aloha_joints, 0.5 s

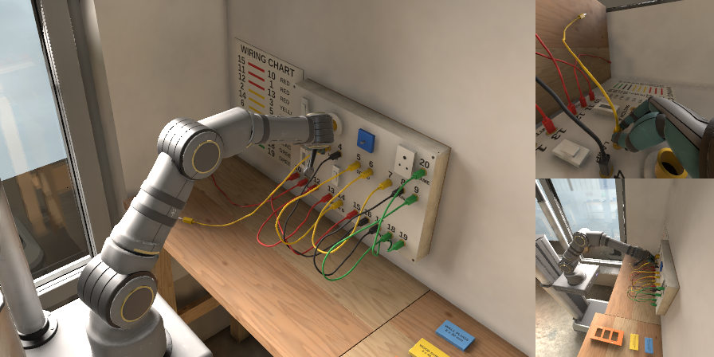R joints -9 35 -7 76 -114 -44 37, 656 143 266, 70 2 -72, -3 100 0, 0, tips 14 31 104, 14 49 106, 6 38 52. Torso joints 574. Base. Camera -183 -690 993, 52 64 -57, 77 -63 0
[-0.156, 0.616, -0.130, 1.329, -1.991, -0.768, 0.648, 0.00, 0.014, 0.031, 0.104, 0.014, 0.049, 0.106, 0.006, 0.038, 0.052, 0.574, 0.000, 0.000, 0.000]

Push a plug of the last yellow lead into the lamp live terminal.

[-0.155, 0.688, -0.147, 1.216, -2.011, -0.789, 0.693, 0.00, 0.016, 0.059, 0.090, 0.020, 0.018, 0.089, 0.005, 0.038, 0.052, 0.574, 0.000, 0.000, 0.000]
